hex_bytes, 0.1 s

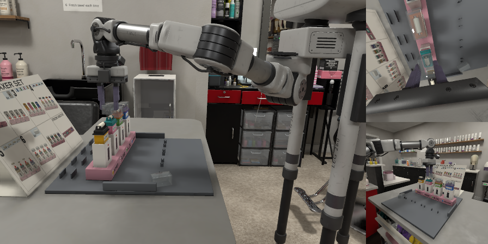R -223 184 847, 0 100 0, 100 0 -3, 31. Base. Camera 379, 1 26 96, 100 -2 0

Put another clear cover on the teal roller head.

7FE800821800800800D31800800800
